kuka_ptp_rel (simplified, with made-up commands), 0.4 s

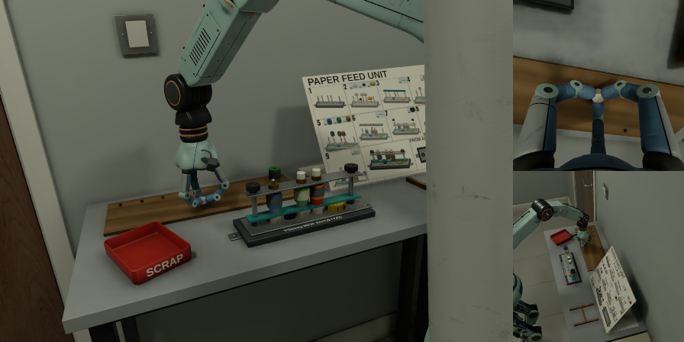R joints -23 52 72 -4 49 -43, 548 240 23, -1 0 -100, 38 93 -1, 11, tips 0 -13 131, 11 7 132, -13 7 132. Torso joints 271. Base. Camera -199 371 357, 89 -31 -34, -36 -93 -7

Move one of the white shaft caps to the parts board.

PTP_REL {A1 -0.10, A2 1.31, A3 0.11, A4 -0.82, A5 -1.68, A6 0.74}
GRIP(0.0)
SET_thumb({thumb_x 0.0, thumb_y -2.5, thumb_z 2.5})
SET_index({index_x 3.5, index_y 2.0, index_z 5.0})
SET_middle({middle_x -3.0, middle_y 2.0, middle_z 5.0})
